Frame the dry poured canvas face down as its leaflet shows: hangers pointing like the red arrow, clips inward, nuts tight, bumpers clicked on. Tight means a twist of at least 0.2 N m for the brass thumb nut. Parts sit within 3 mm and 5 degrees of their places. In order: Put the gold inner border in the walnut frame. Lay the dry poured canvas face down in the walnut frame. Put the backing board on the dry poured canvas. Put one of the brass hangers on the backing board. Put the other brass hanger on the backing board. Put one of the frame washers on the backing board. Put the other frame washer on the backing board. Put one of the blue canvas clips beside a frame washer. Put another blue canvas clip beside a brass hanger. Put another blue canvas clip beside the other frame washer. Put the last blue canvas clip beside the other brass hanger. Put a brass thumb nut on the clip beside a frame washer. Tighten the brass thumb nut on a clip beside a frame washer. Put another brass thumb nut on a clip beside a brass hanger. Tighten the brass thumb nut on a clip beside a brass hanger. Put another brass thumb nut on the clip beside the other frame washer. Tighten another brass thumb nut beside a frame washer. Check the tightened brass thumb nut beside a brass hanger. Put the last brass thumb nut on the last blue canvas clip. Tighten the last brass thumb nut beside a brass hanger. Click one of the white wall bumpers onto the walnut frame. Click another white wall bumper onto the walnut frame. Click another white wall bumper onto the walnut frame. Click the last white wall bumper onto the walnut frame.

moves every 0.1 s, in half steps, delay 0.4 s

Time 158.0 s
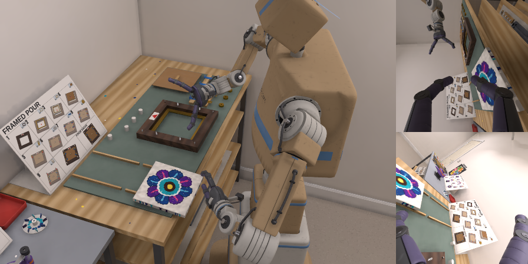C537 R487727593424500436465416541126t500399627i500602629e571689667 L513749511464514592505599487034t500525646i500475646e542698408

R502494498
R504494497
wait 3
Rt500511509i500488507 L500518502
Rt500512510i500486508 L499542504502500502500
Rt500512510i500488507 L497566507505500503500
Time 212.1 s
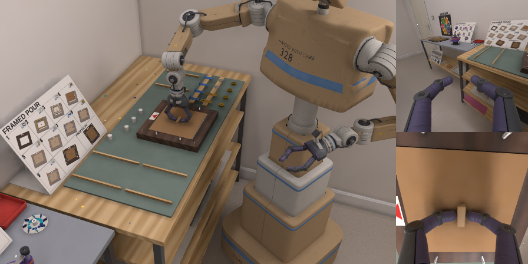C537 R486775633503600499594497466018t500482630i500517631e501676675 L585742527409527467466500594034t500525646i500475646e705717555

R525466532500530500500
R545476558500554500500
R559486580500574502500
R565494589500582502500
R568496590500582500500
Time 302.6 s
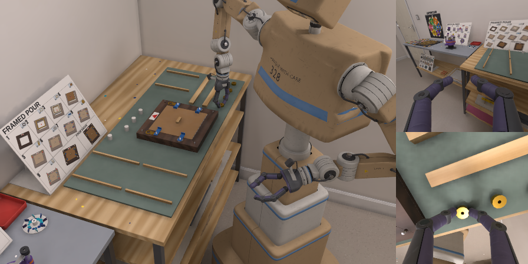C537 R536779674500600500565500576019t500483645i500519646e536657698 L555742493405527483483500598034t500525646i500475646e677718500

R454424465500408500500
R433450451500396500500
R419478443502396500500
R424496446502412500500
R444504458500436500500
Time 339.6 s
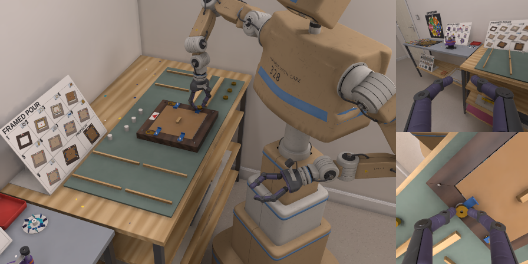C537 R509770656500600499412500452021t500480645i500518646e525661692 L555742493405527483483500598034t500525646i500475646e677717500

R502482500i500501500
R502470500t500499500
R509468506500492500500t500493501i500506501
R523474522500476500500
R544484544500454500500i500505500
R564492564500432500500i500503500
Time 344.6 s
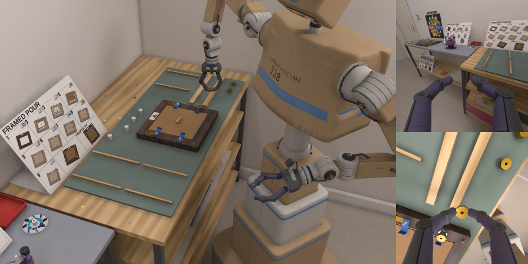C537 R519762681500600500598500519018t500482645i500517645e530638692 L555742493405527483483500598034t500525646i500475646e677717500

R430498467500402500500
R432502467500404500500
R445504472500420500500
R459506478502436502500
R475508487502456502500
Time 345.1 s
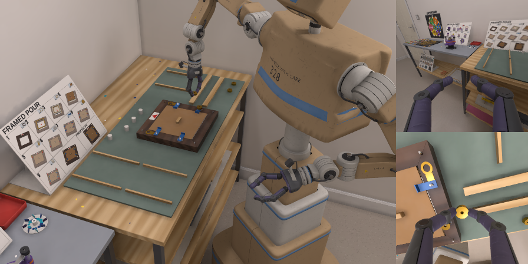C537 R499762672500600500543500590018t500482645i500517645e525649692 L555742493405527483483500598034t500525646i500475646e677717500

R488508492500474502500
R495504497500486500500
R500500498500492500500
hold
hold
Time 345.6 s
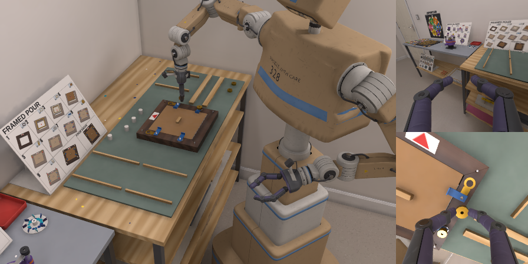C537 R488764667500600500487500599018t500482645i500517645e523662691 L554742493405527483483500598034t500525646i500475646e677717500

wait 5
R502498500
R496500499
R491500498
R491500498
R493500497
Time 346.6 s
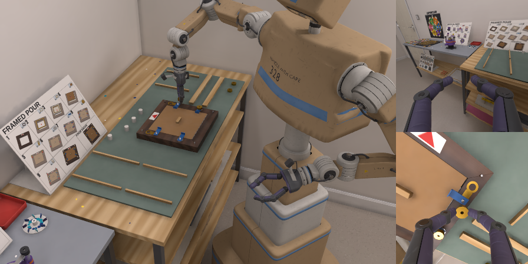C537 R487765666500600500480500598018t500482645i500517645e523664691 L555742493405527483483500598034t500525646i500475646e677717500

R493500497
R491500498
R496500499
R502502498
R504500499
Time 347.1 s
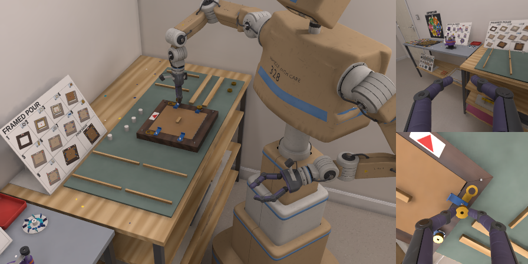C537 R484766666500600500480500598018t500482645i500517645e522668690 L555742493405527483483500598034t500525646i500475646e677717500

R504500499
R502500500
R502502500
R502502500
R502504500
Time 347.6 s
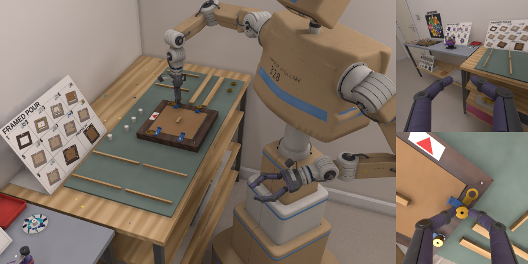C537 R483767666500600500480500598018t500482645i500517645e522670690 L555742493405527483483500598034t500525646i500475646e677717500

hold
hold
hold
R504496499500516500500
R504496499500538500500
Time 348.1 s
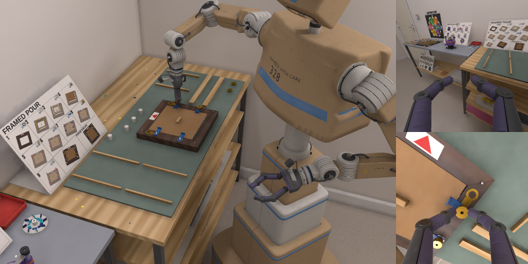C537 R483769666500600500480500598018t500482645i500517645e522671689 L555742493405527483483500598034t500525646i500475646e677717500

R502496500500570500500
R502498500500598500500
R504498499500608502500
R504496499500612502500
R504494499500614500500
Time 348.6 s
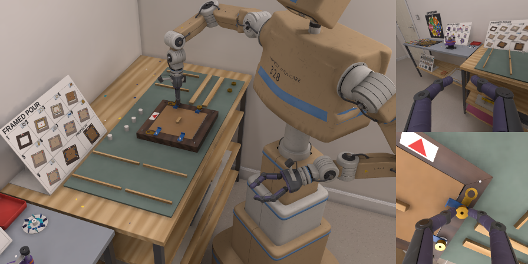C537 R483769666500600500500500600018t500482645i500517645e522672689 L555742493405527483483500598034t500525646i500475646e677717500

R504496499500614500500
R504496499500612500500
R504496499500616500500
R504496499500616500500
R504496497500616500500
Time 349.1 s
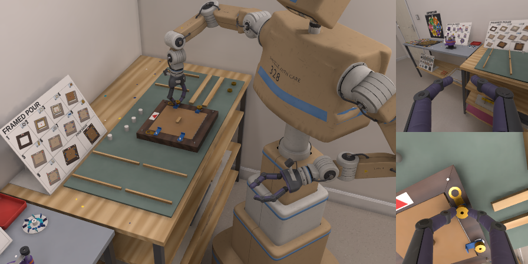C537 R483769666500600500585500553018t500482645i500517646e523672690 L554742493405527483483500598034t500525646i500475646e677717500

R504496497500614500500
R504496497500614500500
R504494497500614500500
R504494497500614500500
R504496497500612502500
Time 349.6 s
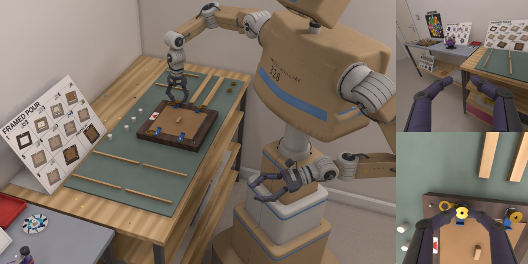C537 R483769666500600500593500462018t500482645i500517645e523673690 L555742493405527483483500598034t500525646i500475646e677717500

R502496498500614502500
R502496498498614500500
R502496498498616500500
R502496498500616502500e500498500
R502496498500616502500
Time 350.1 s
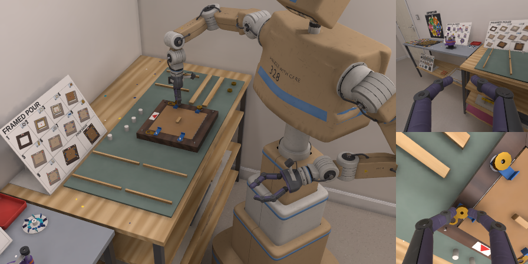C537 R484769666500600501513501401018t500482645i500517645e524675690 L554742493405527483483500598034t500525646i500475646e677717500

R502494498498614500500
R502496498498612500500e498498500
R502496498500616500500
R502494498500612502500
R502496500500612502500
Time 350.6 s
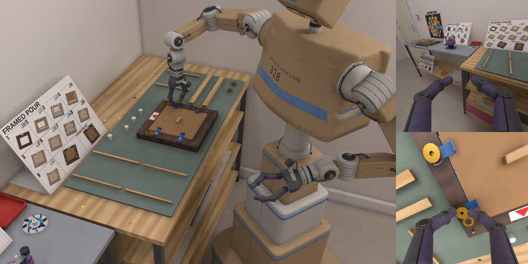C537 R483770666500600500415500448018t500482645i500517646e525677690 L555742493405527483483500598034t500525646i500475646e677717500

R502496500500608500500t500513495i500483494
R502494500500570500500t500504498i500494498
R502492500t500499500i500501500
R502484500500490502500t500497500i500503500e495472505
R502476500500464500500e491458506
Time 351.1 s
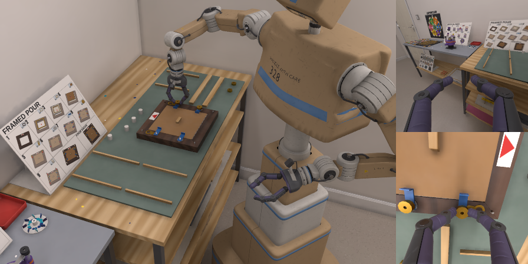C537 R483770666500600500412500548018t500483645i500518646e525679689 L555742493405527483483500598034t500525646i500475646e677718500

R502480500500430500500e495472503
R502490500500400500500t500498500
R504496501500384500500i500501500
R504498499500380500500
R504496499500382500500t500499500i500501500
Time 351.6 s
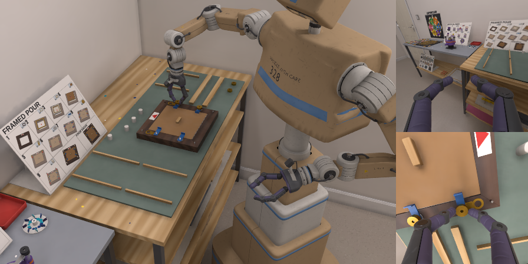C537 R483767666500600500417500556024t500480646i500520646e524675690 L555742493405527483483500598034t500525646i500475646e677718500

R502496500500382500500
R502496500502384500500
R502498498502384500500
R502496498500382500500
R504496499500382498500
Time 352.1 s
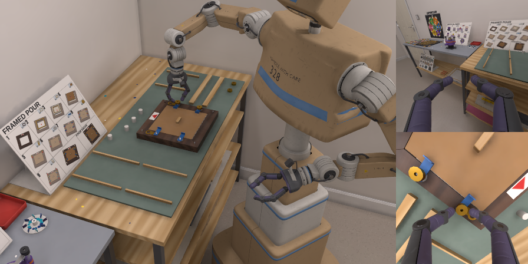C537 R483766666500600500414500449027t500478646i500522646e523671690 L555742493405527483483500598034t500525646i500475646e677717500

R504496499500380500500
R502498500500382500500
R502496502502384500500
R502496500502384500500
R504496499500382500500
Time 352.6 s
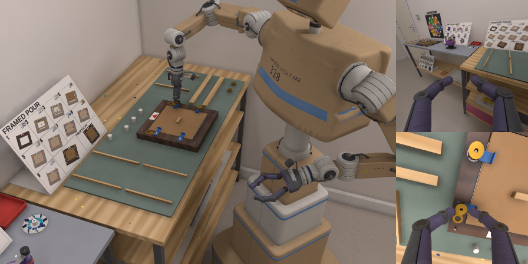C537 R484766666500600500506500400028t500477646i500522646e523670690 L555742493405527483483500598034t500525646i500475646e677717500

R504498499500380500500
R502496500500382500500
R502496500500380500500
R502496502500382500500
R502496500500384500500
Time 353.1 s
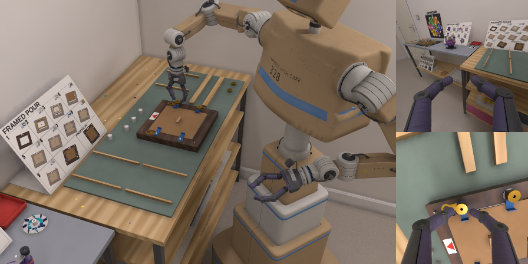C537 R483766666500600500586500450028t500477646i500522646e522670690 L555742493405527483483500598034t500525646i500475646e677717500

R502496500500382500500
R504498499500382500500
R502500500500382500500
R502504500500388500500
R502508500500414500500
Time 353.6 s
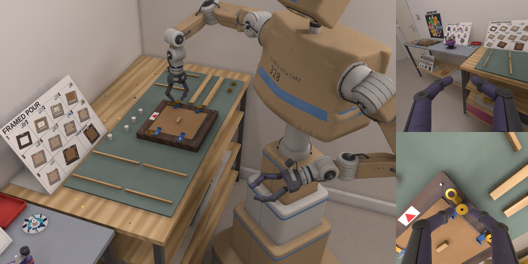C537 R484766666500600500578500562028t500477646i500522646e522669690 L555742493405527483483500598034t500525646i500475646e677717500

R502510500500446500500
R502508500500474500500
hold
hold
hold
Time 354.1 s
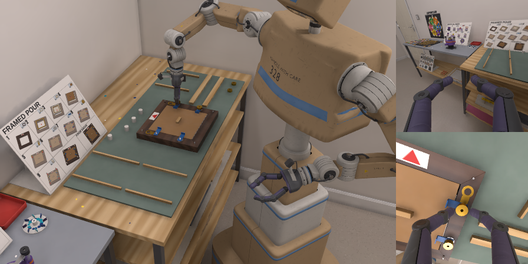C537 R483768666500600500496500600028t500477646i500522646e522670689 L555742493405527483483500598034t500525646i500475646e677717500

R504496499500514502500
R504496499500526502500t500504500i500496500
R502496500500520500500
Rt500504500
Rt500499500i500496500
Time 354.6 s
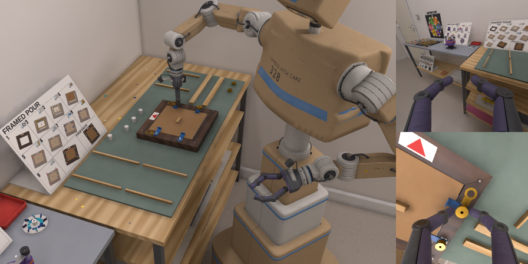C537 R484769666500600500493500600028t500477646i500522646e522670689 L555742493405527483483500598034t500525646i500475646e677717500

Rt500505498i500492497
Rt500512495i500483493
R502496500500504500500t500517493i500476489
R502496500500518500500t500516494
R502496500500536502500
R502496500500568502500
R502496500500596500500
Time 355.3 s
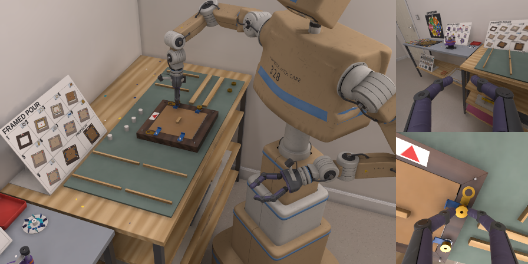C537 R483769666500600500502500600019t500482645i500517646e522671689 L555742493405527483483500598034t500525646i500475646e677717500

R502496500500608500500
R502496500500612502500
R504496499500612502500
R502496500500610500500
R502496500500612500500
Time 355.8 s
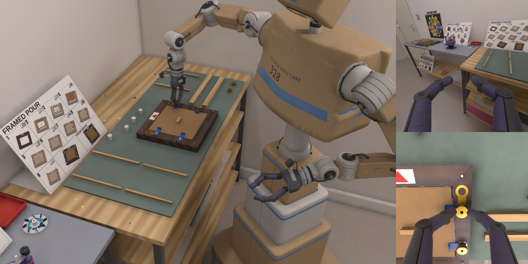C537 R483769666500600500548500588018t500482645i500517645e522671689 L555742493405527483483500598034t500525646i500475646e677717500

R502496500500612500500
R504496499500610502500
R504496499500614502500
R502496500500612500500
R502496500498610500500
